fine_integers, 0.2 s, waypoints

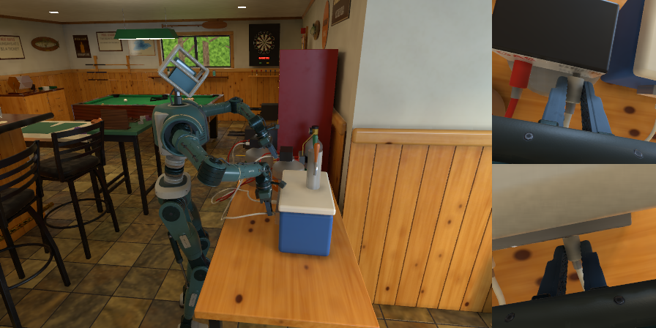R 413 -325 922, 20 -5 -98, -27 -96 -1, 17. L 515 7 1069, 50 -15 -85, -29 -96 0, 18. Base. Camera 146 -1487 1605, 13 93 -36, 99 -14 -1
41321,-32529,92159,30778,-4307,3166,1740,51475,737,106859,29189,-4350,8174,1751,0,0,0

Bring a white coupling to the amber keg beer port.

41863,-32795,92337,30694,-4282,3432,10,52007,566,107152,29081,-4343,8439,0,14,-11,0
